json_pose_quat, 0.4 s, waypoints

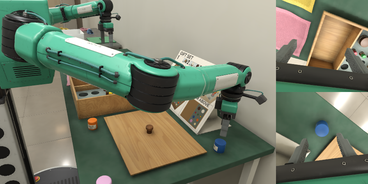R 687 -449 107, 0 -1 -100, -71 -71 0, 65. L 449 330 280, 0 0 -100, 17 -99 0, 110. Base. Camera 150 -920 544, 34 84 -42, 93 -37 1
{"right": {"position": [0.687, -0.449, 0.107], "rotation": [0.003, 0.924, -0.381, 0.001], "gripper": 0.065}, "left": {"position": [0.449, 0.330, 0.280], "rotation": [0.000, -0.997, -0.084, 0.001], "gripper": 0.110}, "base": [0.000, 0.000, 0.000]}

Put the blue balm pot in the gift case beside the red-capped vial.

{"right": {"position": [0.687, -0.449, 0.086], "rotation": [0.004, 0.924, -0.382, 0.004]}}
